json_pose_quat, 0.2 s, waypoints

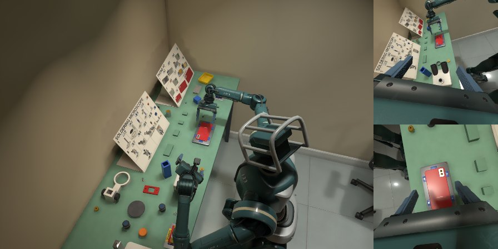R 438 -454 117, 1 51 -86, 100 0 1, 92. L 366 61 372, 17 -84 -52, -85 15 -51, 110. Base. Camera 131 756 1451, 23 -63 -74, -95 -31 -3
{"right": {"position": [0.438, -0.454, 0.117], "rotation": [0.184, -0.681, -0.683, -0.192], "gripper": 0.092}, "left": {"position": [0.366, 0.061, 0.372], "rotation": [0.174, 0.465, -0.738, 0.456], "gripper": 0.110}, "base": [0.000, 0.000, 0.000]}

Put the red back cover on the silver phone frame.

{"right": {"position": [0.438, -0.461, 0.148], "rotation": [0.186, -0.680, -0.682, -0.192]}}
